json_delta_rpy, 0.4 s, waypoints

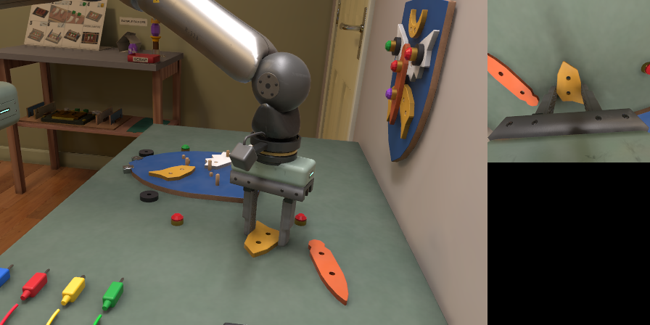R 724 -150 14, 0 0 -100, -94 35 0, 45. Camera 727 -701 332, -7 93 -36, 99 10 6

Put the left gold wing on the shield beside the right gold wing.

{"arm": {"position": {"x": -0.1, "y": -0.1, "z": 7.0}, "rotation": {"roll": 0.0, "pitch": 0.0, "yaw": -0.1}, "grip": 0.40}}
